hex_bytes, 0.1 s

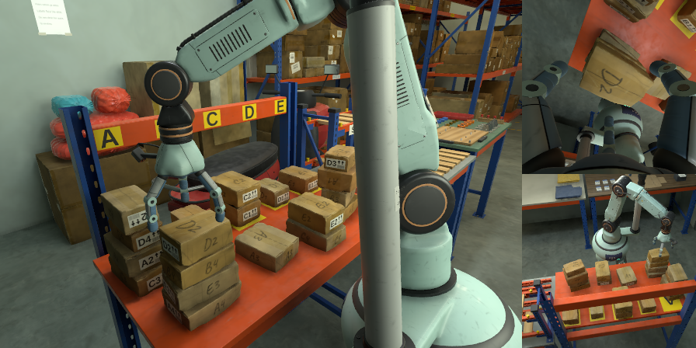R -158 296 554, 0 100 0, 71 0 70, 127, tips 0 -71 147, 62 35 147, -62 36 147. Base. Camera 545, -1 37 93, 100 2 0

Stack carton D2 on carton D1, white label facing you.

7F68038538008008002C68008278007E47F28018187F4800800800800
